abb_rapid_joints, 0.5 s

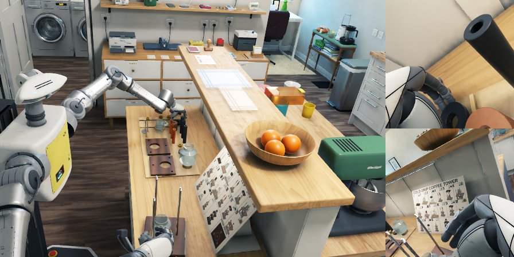R joints 19 69 3 88 -52 77 -170, 524 -359 1091, -29 82 -50, 94 33 0, 19, tips 16 33 134, 25 69 135, 6 68 135, -11 69 131. L joints 49 92 -86 77 61 -31 55, 554 810 826, -11 18 -98, -85 -53 0, 54, tips 13 -14 134, 26 -86 136, 7 -83 135, -11 -44 71. Torso joints 652. Base. Camera 591 -1080 1888, 3 86 -50, 100 1 8
T_ROB_R: MoveAbsJ [19.0,68.8,2.5,88.0,-52.5,76.9,-170.3], vmax, fine, tool0;
T_ROB_R: g_MoveTo 19.2;
T_ROB_R: Set_thumb [15.7,33.1,134.1];
T_ROB_R: Set_index [24.8,68.6,135.5];
T_ROB_R: Set_middle [6.5,68.2,134.9];
T_ROB_R: Set_ring [-11.3,69.3,131.4];
T_ROB_L: MoveAbsJ [49.5,92.0,-85.8,77.4,60.6,-31.3,55.0], vmax, fine, tool0;
T_ROB_L: g_MoveTo 54.0;
T_ROB_L: Set_thumb [12.7,-14.4,133.7];
T_ROB_L: Set_index [25.8,-85.8,135.5];
T_ROB_L: Set_middle [6.9,-83.5,135.5];
T_ROB_L: Set_ring [-11.1,-43.5,71.2];
Set_torso [652.2];
Set_base [0.0,0.0,0.0];

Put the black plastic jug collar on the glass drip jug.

T_ROB_R: g_MoveTo 19.3;
T_ROB_R: Set_thumb [16.0,32.8,134.2];
T_ROB_R: Set_index [24.6,68.5,135.7];
T_ROB_R: Set_middle [6.5,68.4,135.0];
T_ROB_R: Set_ring [-11.3,69.4,131.4];
T_ROB_L: MoveAbsJ [54.5,97.7,-82.8,83.0,66.4,-38.2,48.2], vmax, fine, tool0;
T_ROB_L: g_MoveTo 34.6;
T_ROB_L: Set_thumb [14.4,-38.0,130.1];
T_ROB_L: Set_index [24.7,-72.5,133.6];
T_ROB_L: Set_middle [6.9,-71.2,131.8];
T_ROB_L: Set_ring [-11.1,-43.5,65.5];
